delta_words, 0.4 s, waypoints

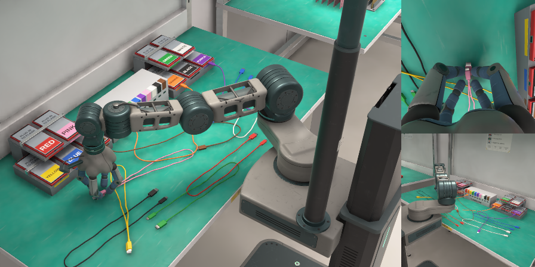R -297 1170 1140, 0 100 0, 16 0 99, 26, tips 0 -23 158, 22 0 158, 0 22 157, -22 0 157. Base. Camera 1201, 0 64 77, 100 0 0

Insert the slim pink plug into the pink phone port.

R right 18 up 38 away 13 ccw 1 open 94t500450500i551500500m500551500r449500500 B500500500
